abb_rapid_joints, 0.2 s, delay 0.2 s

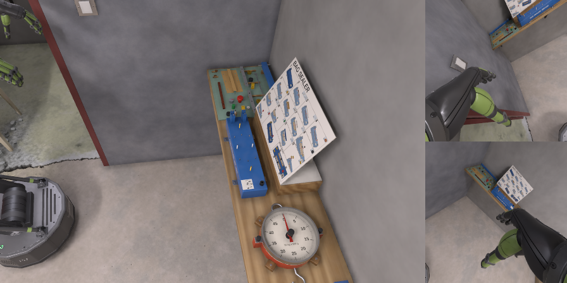R joints -23 134 66 94 110 -87 43, 425 -227 477, 0 -1 -100, 100 0 0, 96, tips 15 -12 123, 21 106 124, 4 106 125, -13 107 122, -28 104 102. L joints 122 46 -80 108 89 -97 62, 439 183 383, 0 -1 -100, -100 0 0, 96, tips 15 12 123, 21 -106 124, 4 -106 125, -13 -107 122, -28 -104 102. Torso joints 425. Base. Camera 796 -1082 1095, 21 58 -79, 95 -31 3
T_ROB_R: MoveAbsJ [-23.1,133.6,66.0,93.9,110.0,-87.2,42.6], vmax, fine, tool0;
T_ROB_R: g_MoveTo 96.0;
T_ROB_R: Set_thumb [15.0,-12.0,123.1];
T_ROB_R: Set_index [21.1,105.6,124.2];
T_ROB_R: Set_middle [4.0,106.3,125.3];
T_ROB_R: Set_ring [-12.5,106.7,121.6];
T_ROB_R: Set_little [-28.1,104.3,102.2];
T_ROB_L: MoveAbsJ [121.9,46.2,-79.6,108.0,88.8,-97.5,61.5], vmax, fine, tool0;
T_ROB_L: g_MoveTo 96.0;
T_ROB_L: Set_thumb [15.1,12.0,123.1];
T_ROB_L: Set_index [21.1,-105.6,124.2];
T_ROB_L: Set_middle [4.0,-106.2,125.3];
T_ROB_L: Set_ring [-12.5,-106.9,121.5];
T_ROB_L: Set_little [-28.1,-104.4,102.2];
Set_torso [425.1];
Set_base [0.0,0.0,0.0];

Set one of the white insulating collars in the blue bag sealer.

T_ROB_R: MoveAbsJ [-23.1,133.5,66.0,93.9,110.0,-87.3,42.6], vmax, fine, tool0;
T_ROB_L: MoveAbsJ [122.0,46.2,-79.6,108.0,88.8,-97.5,61.5], vmax, fine, tool0;
Set_base [55.2,-75.8,-4.0];
